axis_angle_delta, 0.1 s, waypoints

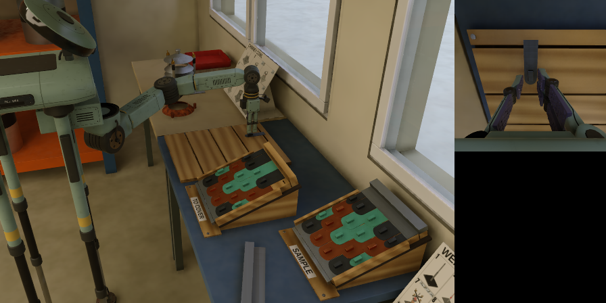R 861 129 43, 0 0 -100, -6 -100 0, 26. Base. Camera 169 -1491 942, 29 81 -50, 94 -34 0

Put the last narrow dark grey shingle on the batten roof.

position: 0.0 -0.1 -1.6; rotation: -0.43 -0.89 -0.14 0.9
base: 0.0 0.0 0.0
